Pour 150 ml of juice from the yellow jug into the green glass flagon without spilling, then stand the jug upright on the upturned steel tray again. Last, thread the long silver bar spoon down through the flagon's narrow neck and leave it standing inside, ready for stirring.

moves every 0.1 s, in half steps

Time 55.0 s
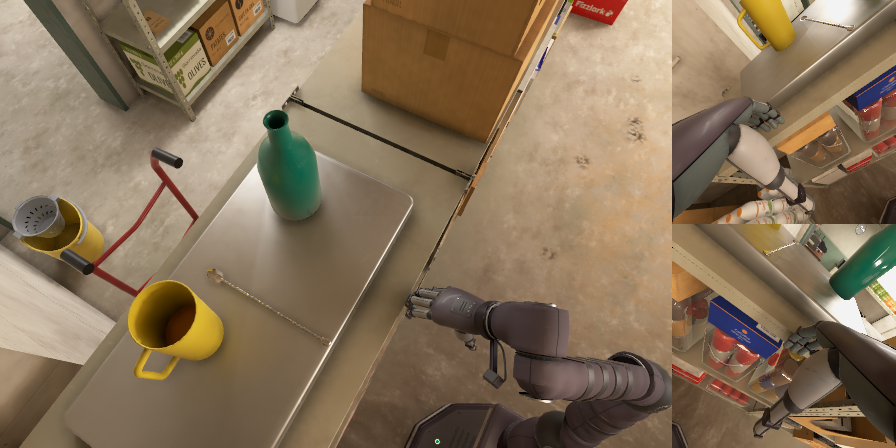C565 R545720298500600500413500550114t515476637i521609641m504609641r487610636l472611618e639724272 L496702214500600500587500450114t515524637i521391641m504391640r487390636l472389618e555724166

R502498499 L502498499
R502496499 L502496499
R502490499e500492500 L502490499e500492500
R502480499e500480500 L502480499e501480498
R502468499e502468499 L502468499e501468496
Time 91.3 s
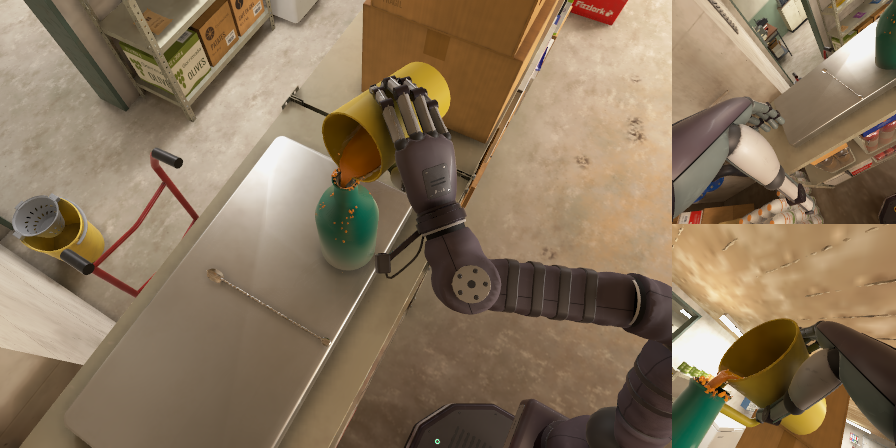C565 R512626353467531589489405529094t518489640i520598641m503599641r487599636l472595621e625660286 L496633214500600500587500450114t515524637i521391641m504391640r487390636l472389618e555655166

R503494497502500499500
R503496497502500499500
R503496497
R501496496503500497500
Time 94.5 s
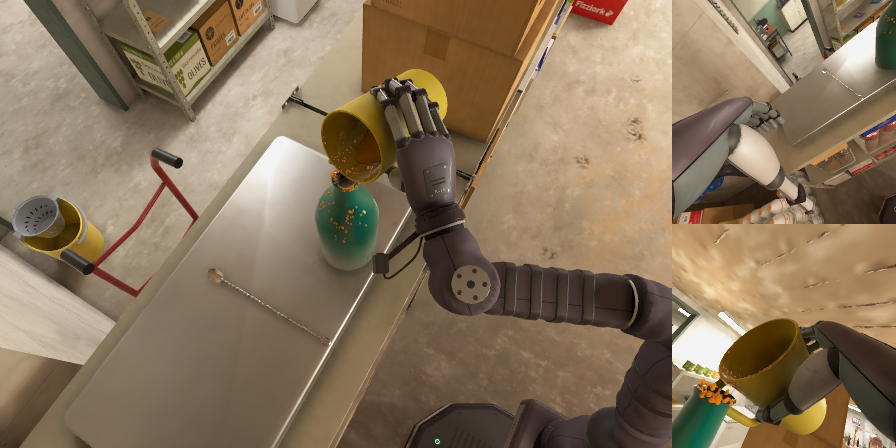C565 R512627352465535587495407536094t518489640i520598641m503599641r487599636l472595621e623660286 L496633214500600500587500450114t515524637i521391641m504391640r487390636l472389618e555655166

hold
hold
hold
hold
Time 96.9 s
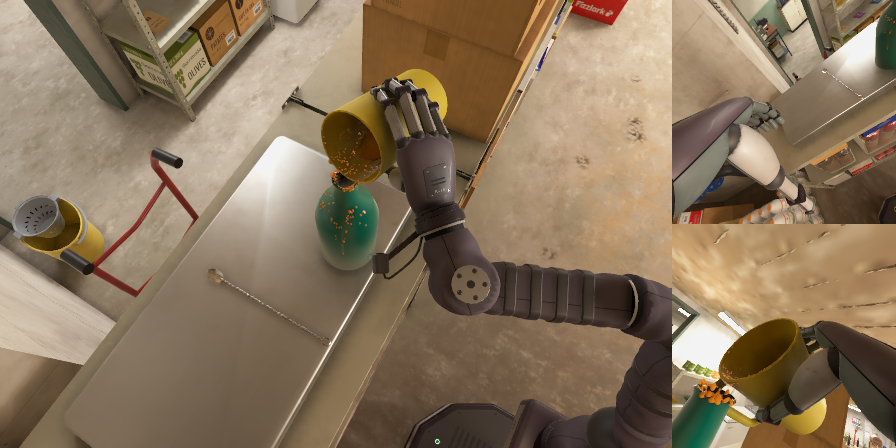C565 R512627352465535587495407536094t518489640i520598641m503599641r487599636l472595621e623660286 L496633214500600500587500450114t515524637i521391641m504391640r487390636l472389618e555655166

hold
hold
hold
hold
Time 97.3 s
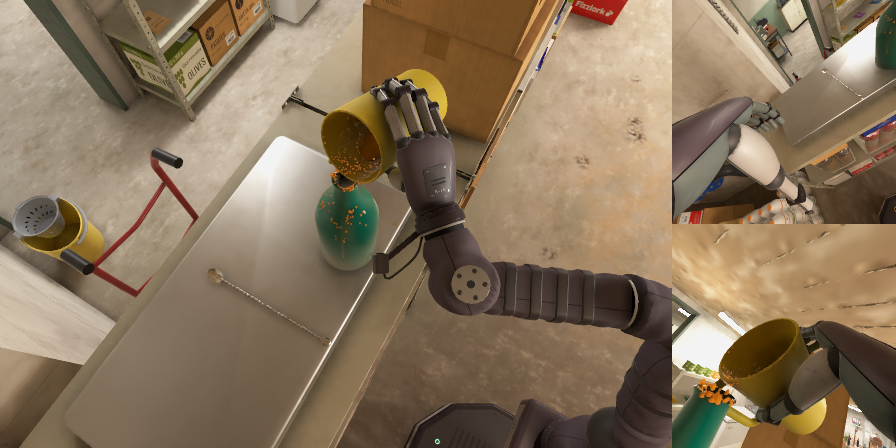C565 R512627352465535587495407536094t518489640i520598641m503599641r487599636l472595621e623660286 L496633214500600500587500450114t515524637i521391641m504391640r487390636l472389618e555655166

hold
hold
hold
hold
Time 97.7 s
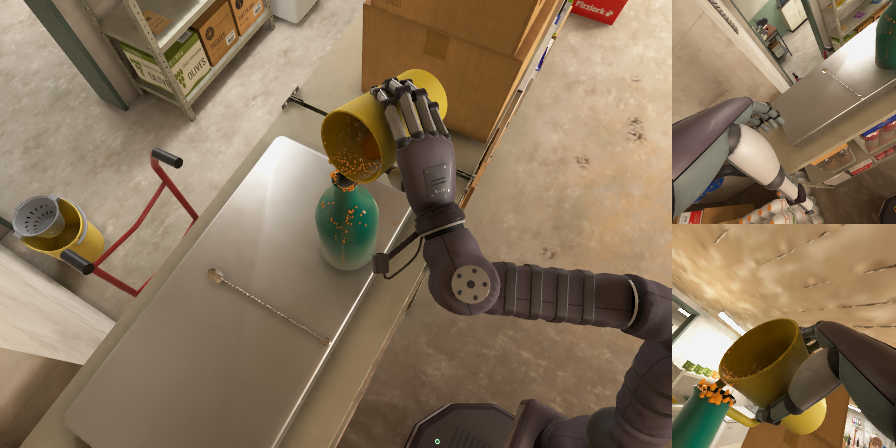C565 R512627352465535587495407536094t518489640i520598641m503599641r487599636l472595621e623660286 L496633214500600500587500450114t515524637i521391641m504391640r487390636l472389618e555655166

hold
hold
hold
hold
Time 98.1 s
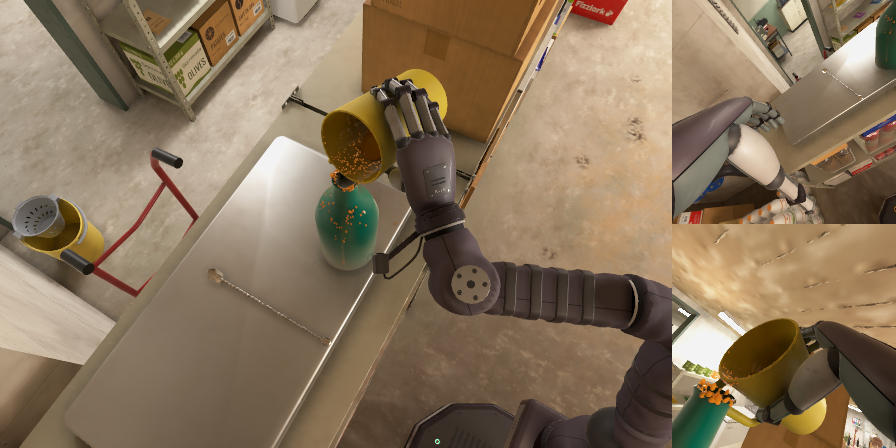C565 R512627352465535587495407536094t518489640i520598641m503599641r487599636l472595621e623660286 L496633214500600500587500450114t515524637i521391641m504391640r487390636l472389618e555655166

hold
hold
hold
hold
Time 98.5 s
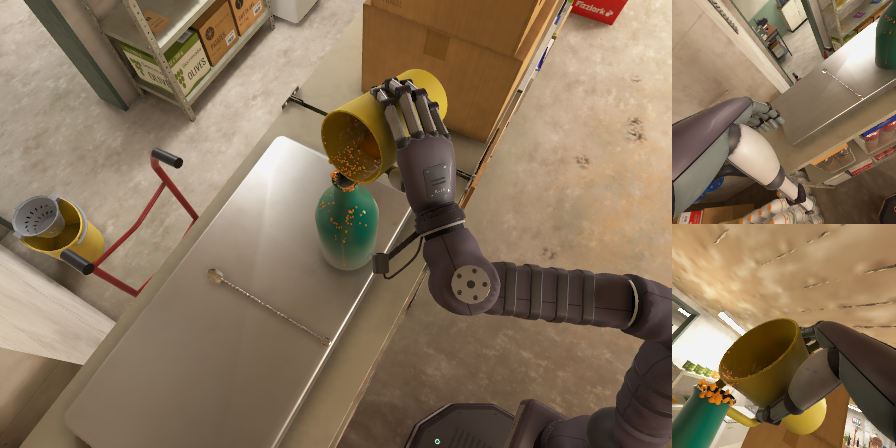C565 R512627352465535587495407536094t518489640i520598641m503599641r487599636l472595621e623660286 L496633214500600500587500450114t515524637i521391641m504391640r487390636l472389618e555655166

hold
hold
hold
hold
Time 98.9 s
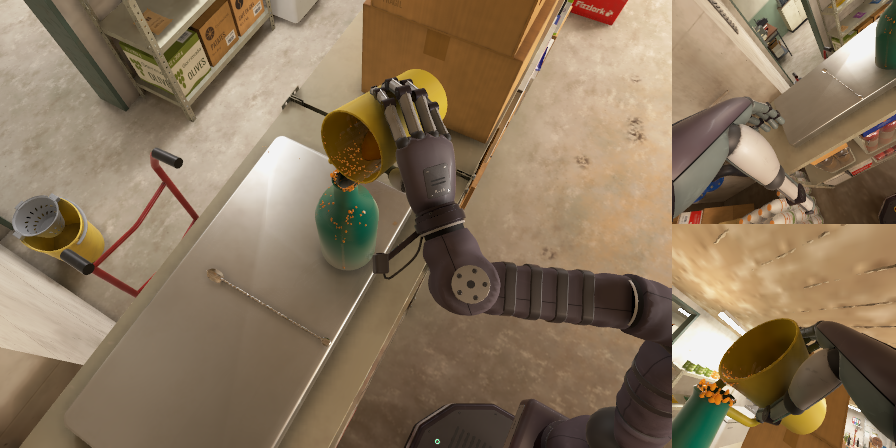C565 R512627352465535587495407536094t518489640i520598641m503599641r487599636l472595621e623660286 L496633214500600500587500450114t515524637i521391641m504391640r487390636l472389618e555655166

hold
hold
hold
hold
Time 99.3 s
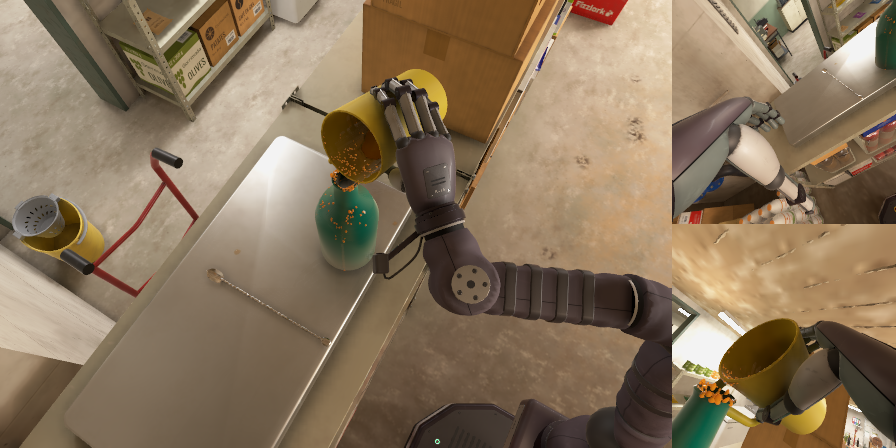C565 R512627352465535587495407536094t518489640i520598641m503599641r487599636l472595621e623660286 L496633214500600500587500450114t515524637i521391641m504391640r487390636l472389618e555655166

hold
hold
hold
hold
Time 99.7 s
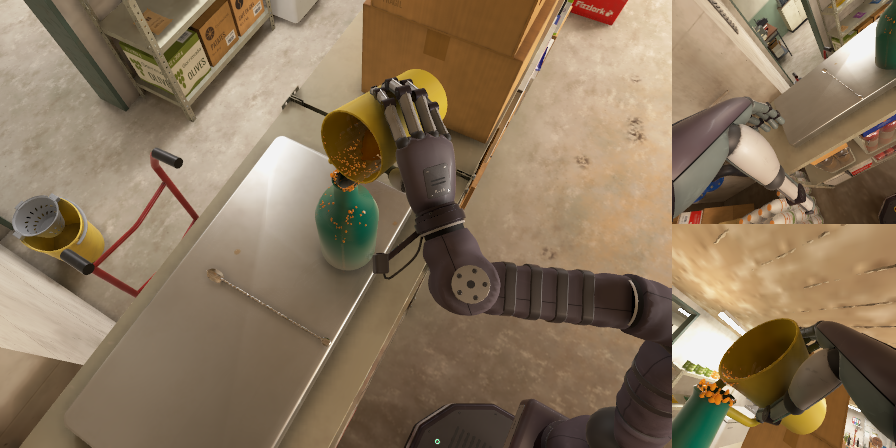C565 R512627352465535587495407536094t518489640i520598641m503599641r487599636l472595621e623660286 L496633214500600500587500450114t515524637i521391641m504391640r487390636l472389618e555655166

hold
hold
hold
hold
